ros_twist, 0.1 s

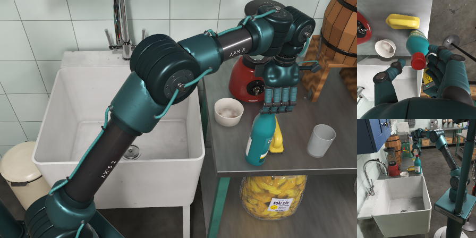R 656 -165 1065, 0 0 -100, -66 -75 0, 52, tips 0 -36 145, 35 32 147, 12 34 146, -12 34 147, -35 32 147. Camera -63 -440 1754, 51 45 -73, 67 -74 2

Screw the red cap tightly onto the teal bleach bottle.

twist: {linear: {x: -0.029, y: 0.008, z: 0.088}, angular: {x: 0.00, y: -0.10, z: 0.00}}
gripper: {position: 0.050}
thumb: {thumb_x: 0.000, thumb_y: 0.000, thumb_z: 0.000}
index: {index_x: 0.000, index_y: 0.000, index_z: 0.000}
middle: {middle_x: 0.000, middle_y: 0.000, middle_z: 0.000}
ring: {ring_x: 0.000, ring_y: 0.000, ring_z: 0.000}
little: {little_x: 0.000, little_y: 0.000, little_z: 0.000}
